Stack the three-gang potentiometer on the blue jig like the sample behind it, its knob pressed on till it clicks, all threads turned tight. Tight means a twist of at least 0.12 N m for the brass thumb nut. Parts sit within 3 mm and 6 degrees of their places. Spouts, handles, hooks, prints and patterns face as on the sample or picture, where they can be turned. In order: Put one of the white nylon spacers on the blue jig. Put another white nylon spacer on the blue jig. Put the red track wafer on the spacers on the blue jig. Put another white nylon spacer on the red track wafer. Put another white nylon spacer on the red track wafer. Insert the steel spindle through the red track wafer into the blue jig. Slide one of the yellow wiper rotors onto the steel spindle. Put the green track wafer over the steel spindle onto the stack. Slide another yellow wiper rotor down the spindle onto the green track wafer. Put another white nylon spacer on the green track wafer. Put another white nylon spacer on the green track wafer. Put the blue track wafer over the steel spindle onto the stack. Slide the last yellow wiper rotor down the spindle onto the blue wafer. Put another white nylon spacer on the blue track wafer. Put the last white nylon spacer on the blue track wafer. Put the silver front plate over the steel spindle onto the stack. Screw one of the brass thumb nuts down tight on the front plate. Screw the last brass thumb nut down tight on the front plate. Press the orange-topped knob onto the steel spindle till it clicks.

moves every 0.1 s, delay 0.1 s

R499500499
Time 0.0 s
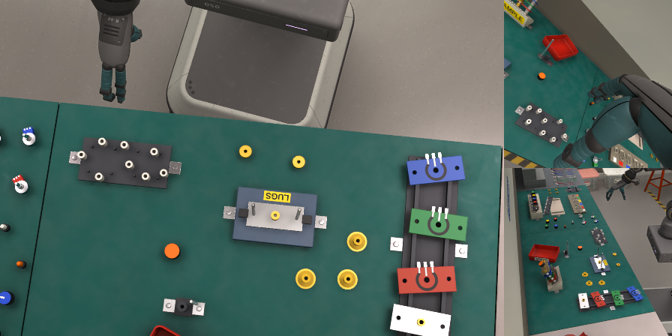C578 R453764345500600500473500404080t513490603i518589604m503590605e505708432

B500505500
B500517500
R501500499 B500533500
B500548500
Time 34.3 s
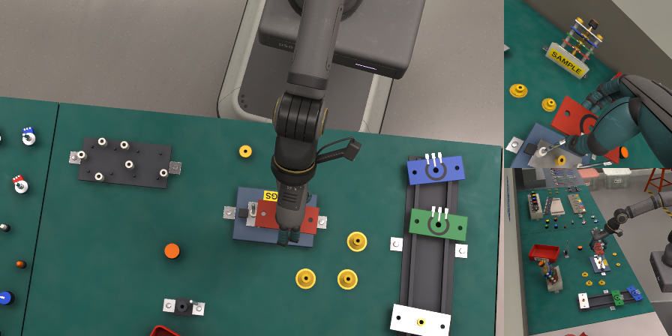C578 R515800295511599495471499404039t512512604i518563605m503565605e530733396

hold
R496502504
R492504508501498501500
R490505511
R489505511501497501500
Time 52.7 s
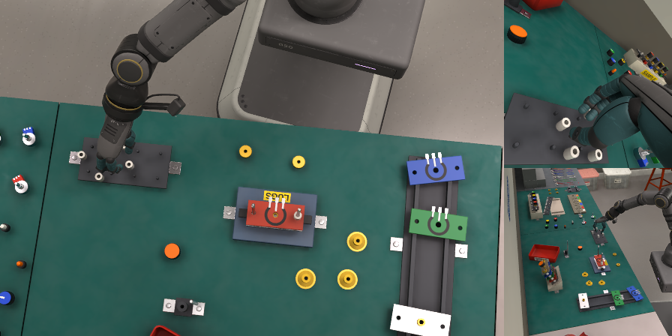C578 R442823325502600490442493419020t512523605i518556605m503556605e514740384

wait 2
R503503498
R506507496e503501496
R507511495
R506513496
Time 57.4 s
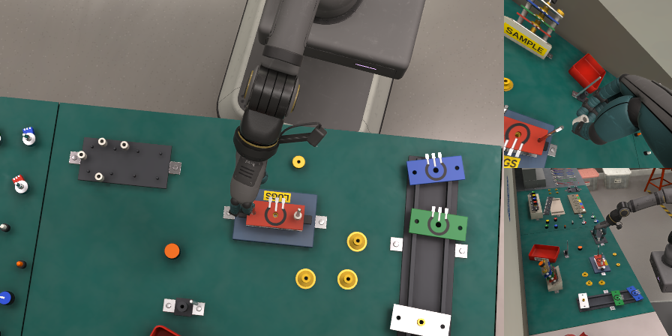C578 R497796302502600491456493410006t513530604i518549605m504549605e529732403

R504507498501500502500t501504499
R506511497501500503500t500503499i500497499
R505514497502500503500
R503514498
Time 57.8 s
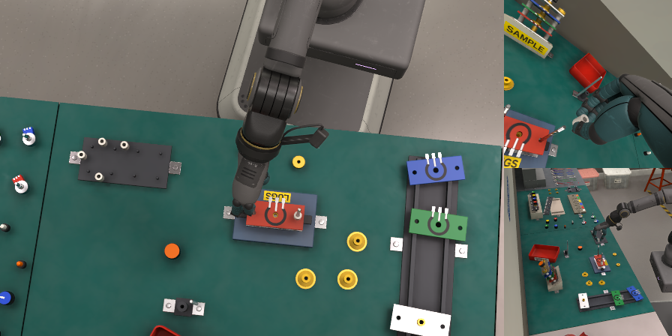C578 R498797302500600492456493410006t513530604i518549605m504549605e529732402

R501512499
R500510499t501503499
R500509500
R499510500
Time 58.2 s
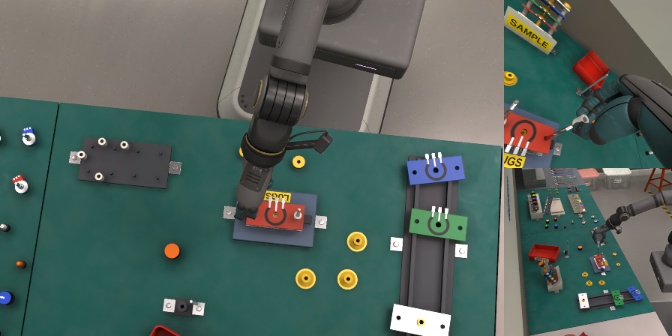C578 R499801301499600493456493410006t512530604i518549605m504549605e529732400

R499511500t501504499i499497499
R499514500499500499500t501505499
R499517500498500497500
R499524500497499494500
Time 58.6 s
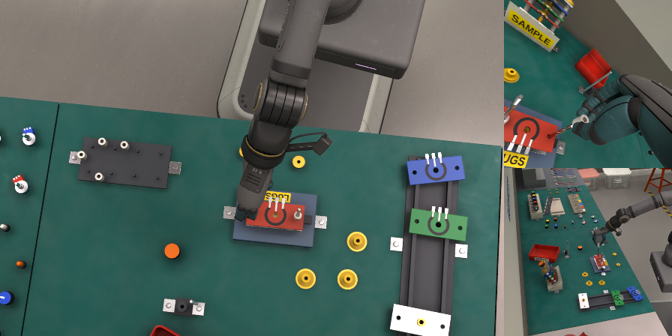C578 R499804301499600493456493410006t513530604i518549605m504549605e530733400

R499531500496499490500
R498535500495499489500t501504499
R497535500496500491500t501503499
R497531500
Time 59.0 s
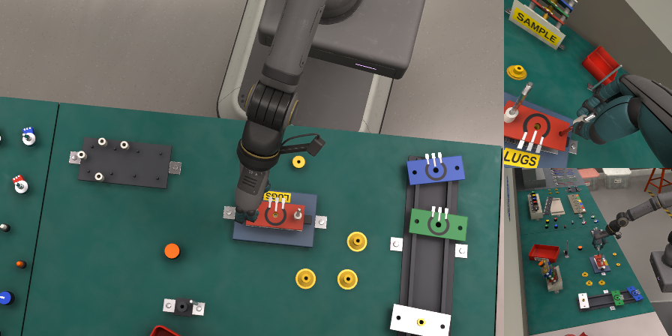C578 R499812301507599490457494410006t512530604i518549605m504549605e530733396

R498525500
R499518500
R500511500
hold
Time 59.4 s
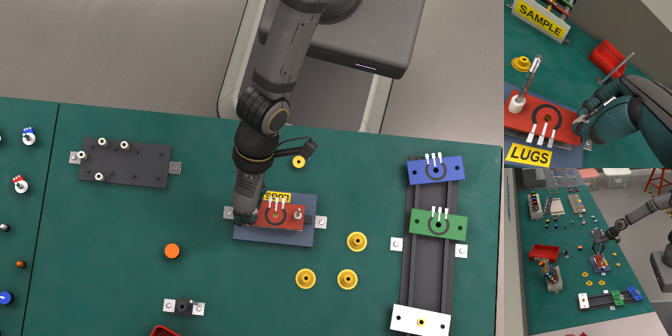C578 R499821301511599488456494410006t513530604i518549605m504549605e528734392

hold
hold
hold
R499499500t501503499i500498499
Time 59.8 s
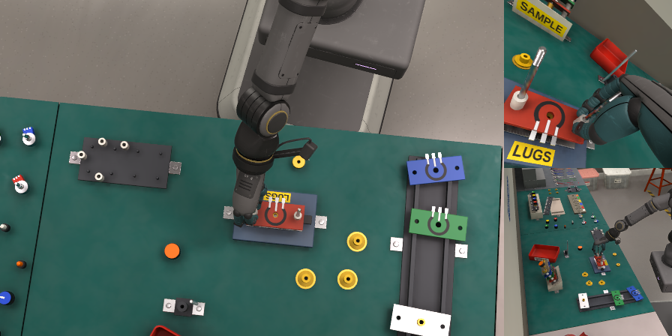C578 R499822301511599487456494410006t513530604i518549605m504549605e528734391

Rt500501500i500499500
Rt500499500i500501500m500501500
R500498500t500499500i500501500m500502500
R500493500t500498500i500502500m500503500
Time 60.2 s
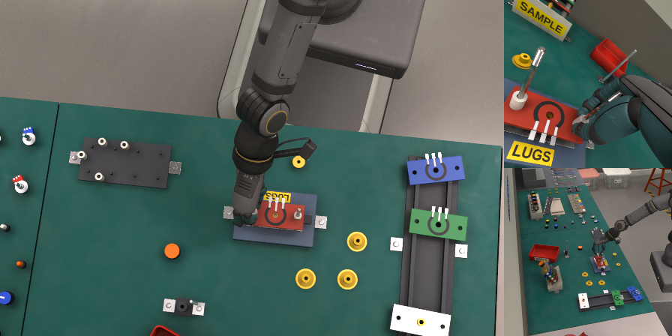C578 R498822301511599488456494410008t512529604i518550605m504549605e528734392

R500486500t500497500i500503500m500503500
R500475500t500496500i500504500m500504500
R499464500m500504500
R499450500
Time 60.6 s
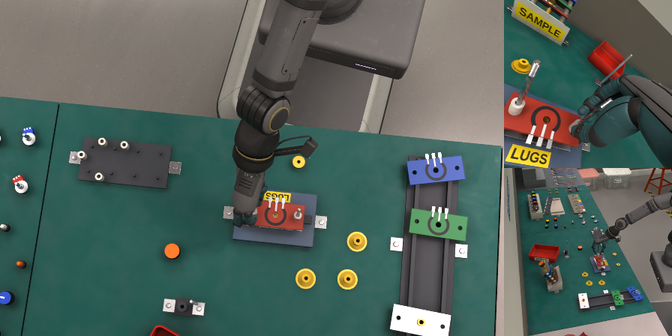C578 R499818301511599487456493410015t512526604i518553605m504553605e529734393

R499442500i500501500
R499452500t500499500
R498469500
hold
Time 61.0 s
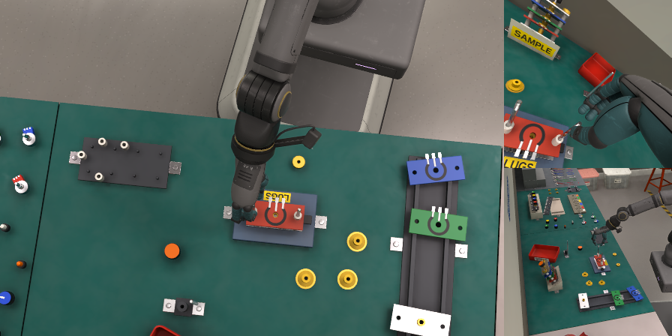C578 R499802301511599487456493410018t512524604i518555605m504555605e529732401

R499496500
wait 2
Ri500501500
Rt500496501i499505501m500497498
Rt500486502i498516502m500487488
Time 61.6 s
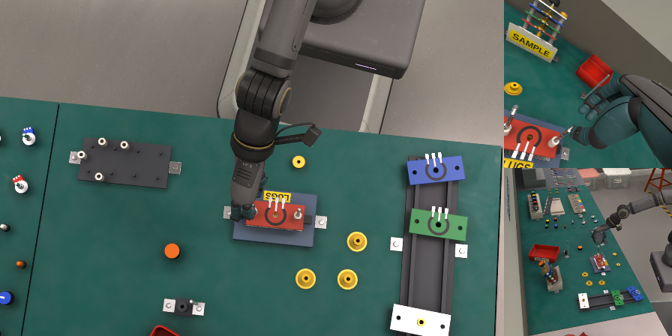C578 R498801301511599487456494410019t512524604i518555605m504555605e529732402

Rt500474501i496527501m501483474
Rt501471498i496528497m501484466
Rt501478497i497519496m501494471
Rm501498485
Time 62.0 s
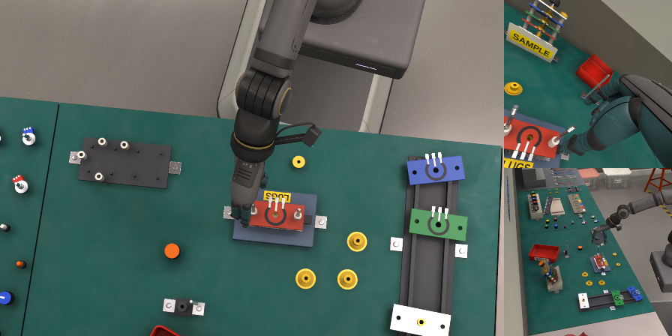C578 R499801301511599487456494410049t513498605i514583606m505536575e529732402

Rm500499494
Rm500500497
hold
Rm500501498
hold
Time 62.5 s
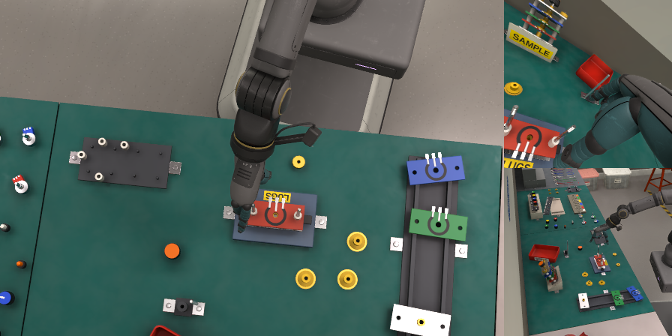C578 R499801301511599487456494410059t513490603i513586605m505537563e529732402

R499499499t500503501i500498501
R495493493500502499500t500511501i500493501
R488484484500505498500t500516501i500488500
R477480469500509497500i500489500
R467481455500512496500t500510500i500490500
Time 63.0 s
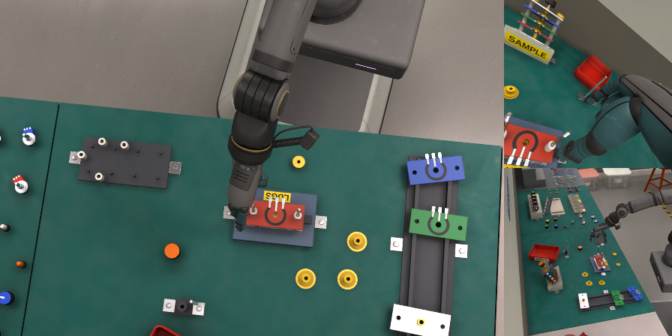C578 R496797298512598487453494412039t513504605i513575605m505537562e529733398

R459486444500514495500t500511500i500489500
R455492438499515494500t500513500i500489500
R454500437499515494500t500511500i500490500e490537427
R454506438499515495500t500509500i500488500
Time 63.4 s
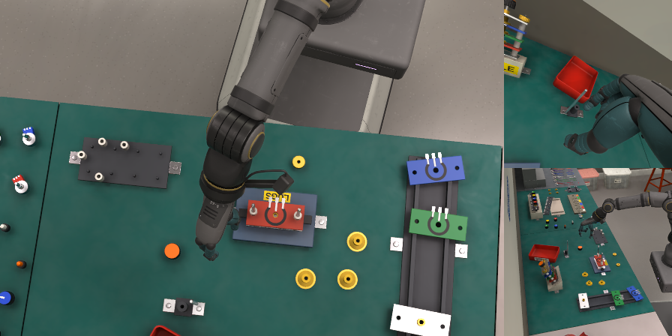C578 R484794281516598485440498420020t513517605i513563606m505537562e527740378

R461514446499514495500t500508500i500494500
R469520457499512496500t500504500i500494500
R479519472i500498499
R488513485t500503499i500493499m500500499
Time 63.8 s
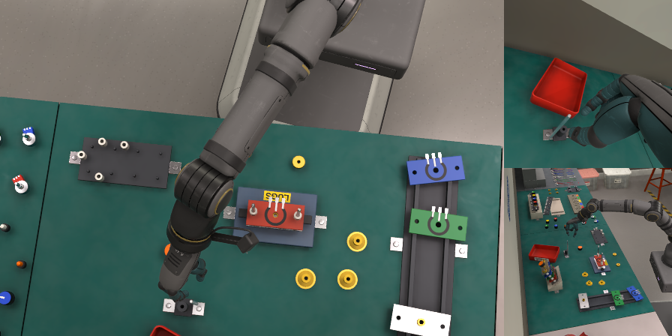C578 R473798266518597483430501429010t513523605i513555606m505537562e522753362

Rt499502500i499499500m501500500
R498502498499501500500t500504499i500496499m500500499
Rt500501500i500502500m500500501
hold
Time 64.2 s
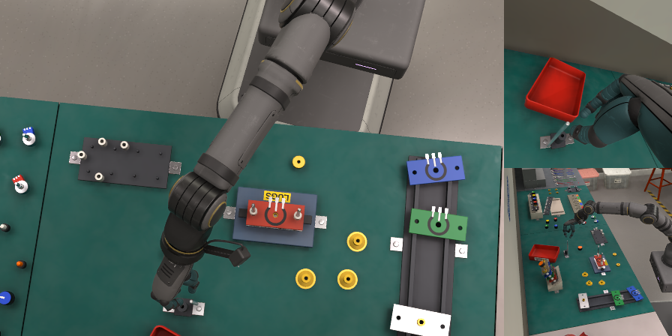C578 R472800265518597482429500430006t513526604i513551605m505537562e521755361

hold
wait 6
R501505498
R502511497
R504520496
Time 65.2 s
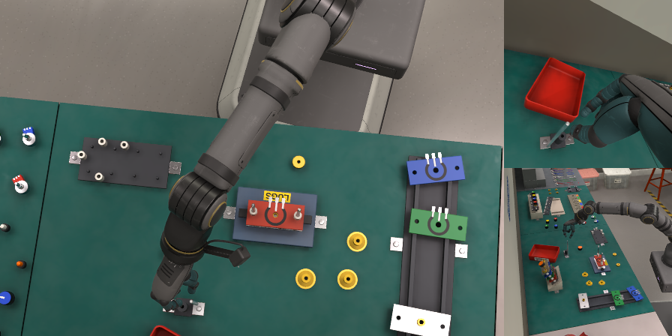C578 R472801264518597482429500430007t513526604i513554605m505537563e521755360

R504525495
R504529496
R503530497
R502528498
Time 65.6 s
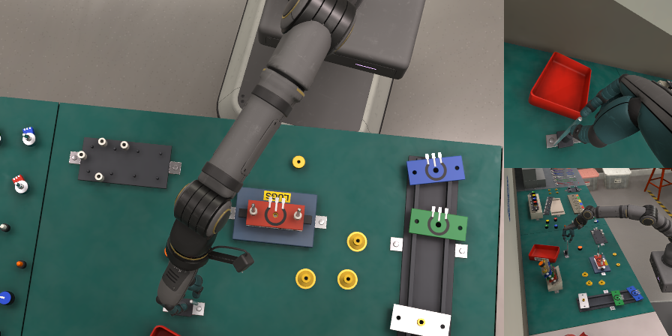C578 R473809263518597482429500430007t513526604i513554605m505537563e522756359

R501526499
R500522500
R499519501
R499514501
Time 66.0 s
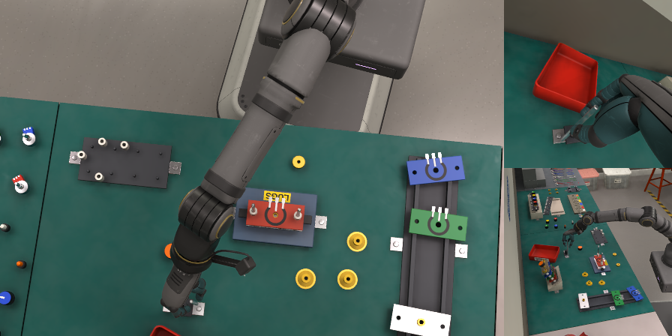C578 R474816263518597482429500430007t513526604i513554605m505537563e522758358

R499509500
R500506500
hold
R500501500
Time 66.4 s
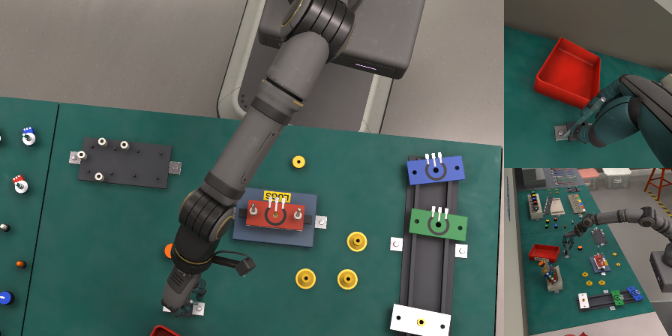C578 R473819263518597482429500430007t513526604i513554605m505537563e521758358

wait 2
Rt500504500i500496500
hold
Rt499504500i500496500
Rt499504500i500495500
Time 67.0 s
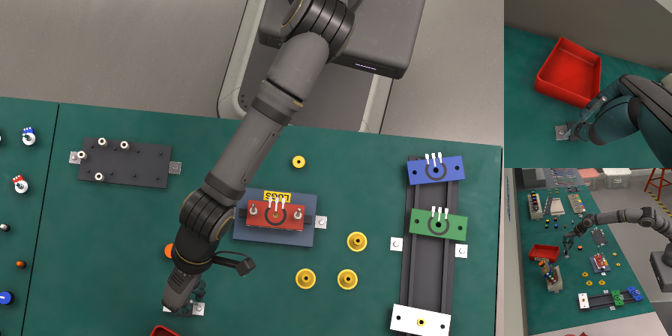C578 R473819263518597482429500430002t513529604i513550605m505537563e521758358

Rt500504500
Rt500504500i500495500
hold
Rt501503499i501496499m500500499
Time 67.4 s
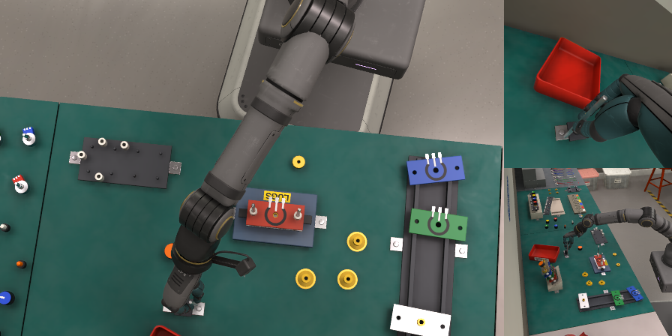C578 R473819263518597482429500430000t512532605i513547606m505537563e521758358

Rt501505498i501494498m500500497
Rt501507498i501494498
R499494500i501493498m500500497
R500484501m500500497
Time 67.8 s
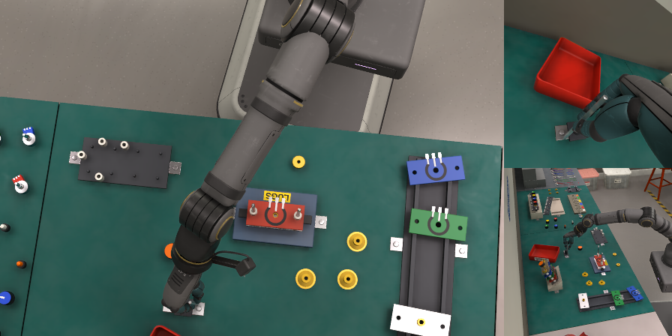C578 R473819263518597482429500430000t513532605i514546606m505537560e521758358

R502471503500499500500
R506459506500497500500
R513457514500495500500m500500498
R523462524500492500500
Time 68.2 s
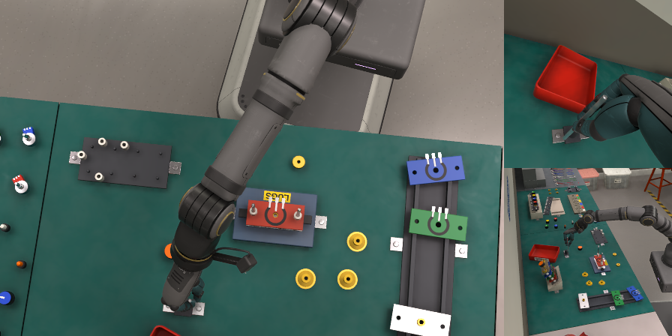C578 R475809264518597482430500428000t513532605i514546606m505537557e522755360

R533473534500490500500
R540482539500488500500
R543489542500487500500
R544493543500487500500
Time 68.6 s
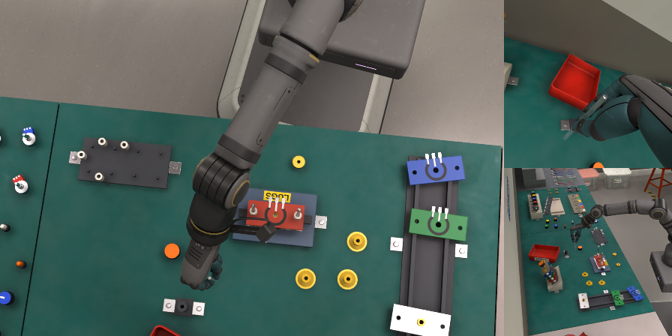C578 R485802274520597484438499421000t513532605i514546606m505537556e527743372

R545497544501487500500
R545500544501487499500
R542503542501488499500
R538507537501489499500
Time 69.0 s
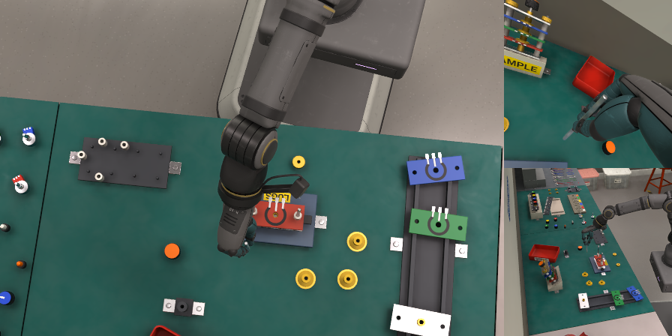C578 R497801286522597486448499415000t513532605i514546606m505537556e529737383

R528508528501491500500
R518507517
hold
hold
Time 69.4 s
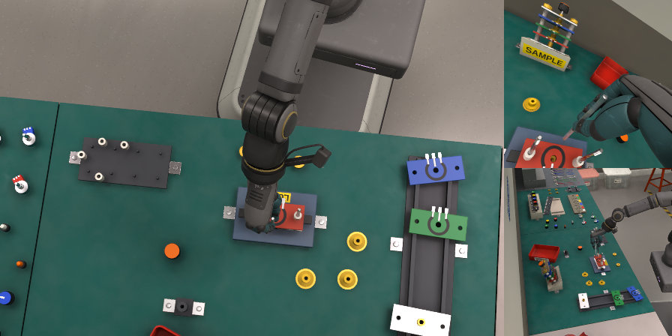C578 R506804294523597488456500410000t513532605i514546606m505537556e530733394

hold
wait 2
R499501503
R500502505
R500505509
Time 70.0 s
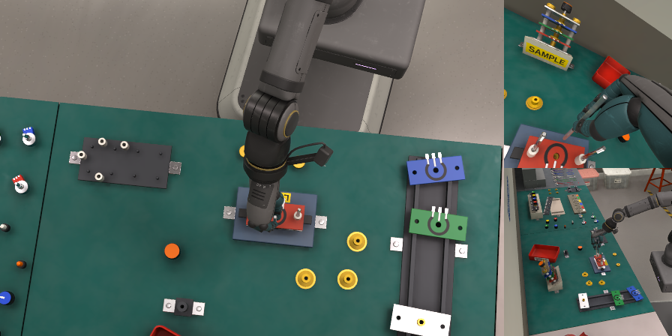C578 R507804295523597489456500410000t513532605i514546606m505537556e529733395

R500507511
R500508511
R500509509
R500509506
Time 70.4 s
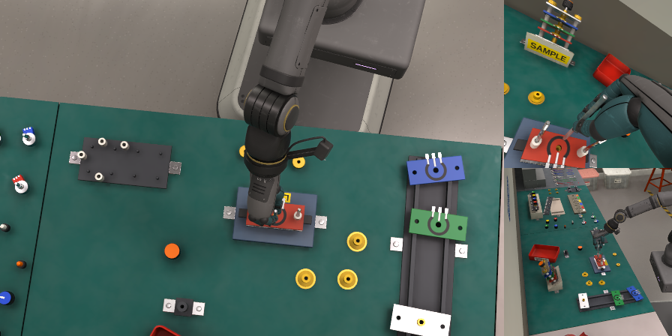C578 R507806298523597489456500410000t513532605i514546606m505537556e529733397

R500509504
R500508502
R499508501
R499508500
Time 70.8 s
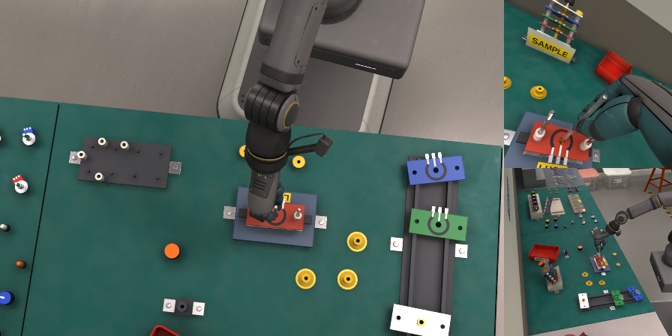C578 R507809299523597489456500410000t513532605i514546606m505537556e529733397

R499508500
R499508500
R500508500
R500508500
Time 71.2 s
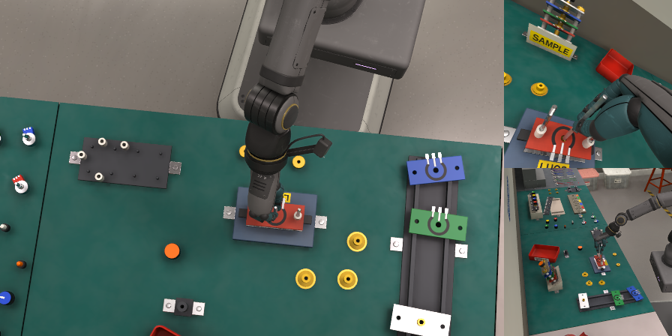C578 R507811299523597489456500410000t513532605i514546606m505537556e529733396

R500508500
hold
hold
hold
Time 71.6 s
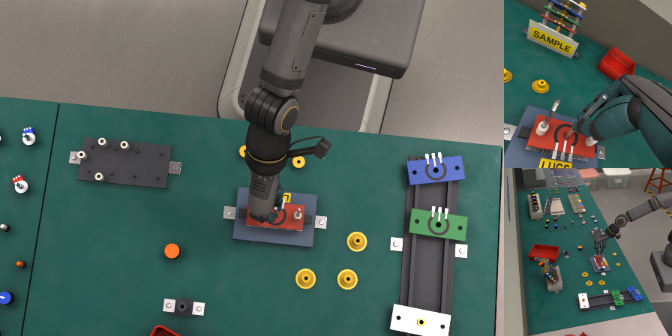C578 R507813299523597489456500410000t513532605i514546606m505537556e529733395

hold
R500503500498500500500
R500505501497500500500
R500507502496500501500
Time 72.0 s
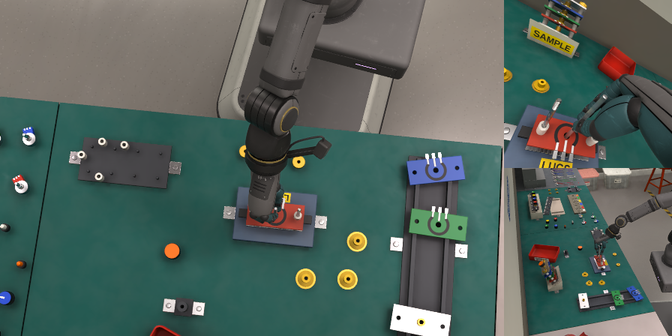C578 R507814299523597488456499410000t513532605i514546606m505537556e529733395

R500507502496500501500
R500506502
hold
hold
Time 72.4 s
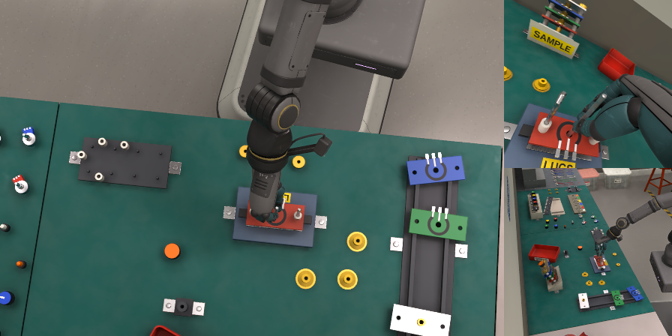C578 R507816300522596485456496410000t513532605i514546606m505537556e529733395

hold
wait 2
R500499500t500503499i501497499
Rt500499500i500499500
Ri500501500
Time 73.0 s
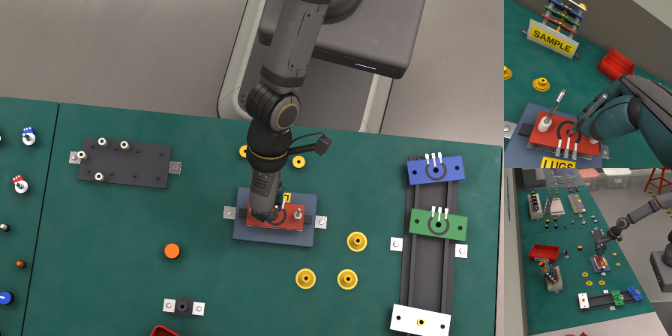C578 R507816300522596484456496410000t513532605i514546606m505537556e529733396

R499498499t500498500i499502500
R499494499t500498500
R499488499t500497500i499503500
R500479500t500495500i499506500m500500502
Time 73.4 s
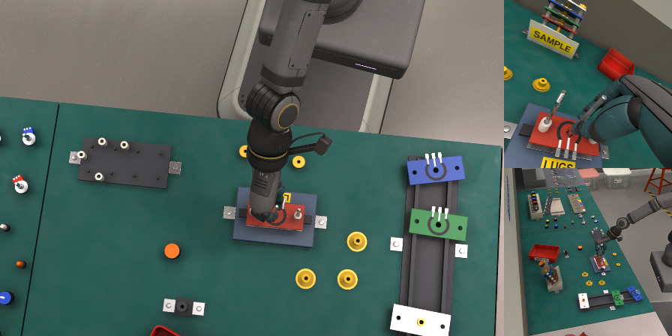C578 R507815300522596484456496410000t513529605i513548606m505537556e529733396

R500470500t500496500m500500504
R500458500i500504499m500500504
R499451500m500499503
R498459500m500500502
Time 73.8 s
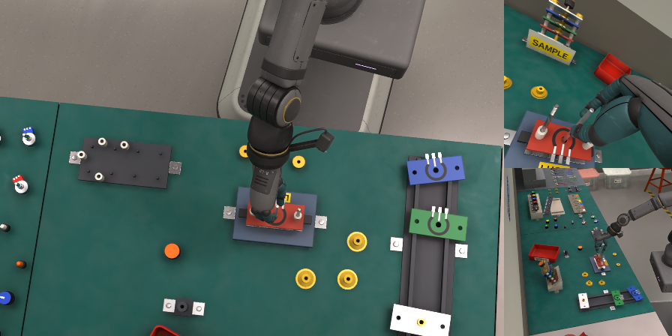C578 R508806300522596484456495410007t512525605i513553605m505537560e529732401

Rm500500502
R499489500
hold
hold
